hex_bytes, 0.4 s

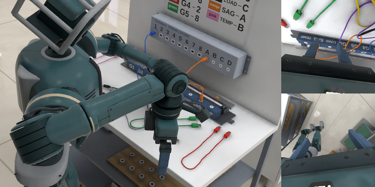R 104 679 749, 0 100 0, 5 0 -100, 110. L 241 991 1452, 42 83 36, -65 1 76, 50. Base. Camera 1090, 5 56 82, 100 -8 0

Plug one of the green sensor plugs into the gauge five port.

8008008008008008000007CC573911AEB767C3C8C7800800800
